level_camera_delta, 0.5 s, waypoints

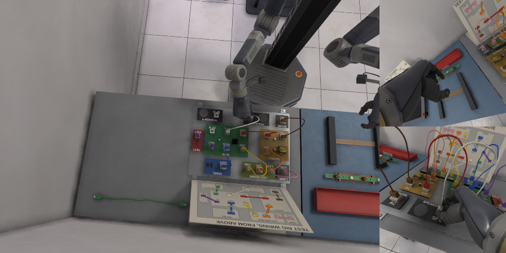R 288 1162 335, 44 89 -13, -12 -9 -99, 1, tips 18 36 125, 17 59 126, 7 46 62, -10 43 56, -22 42 51. L 640 921 258, 7 100 1, -1 -1 100, 17, tips 15 -24 124, 15 -69 125, 6 -44 74, -10 -41 66, -22 -39 60. Base. Camera 1206, 1 97 24, 100 -1 0

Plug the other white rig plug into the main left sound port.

R485480506500500500516t498488500i499511499m500498506r500498504l501497504 L458510486501494459499t500500500i500500500m500500500r500500500l500500500 B500500500
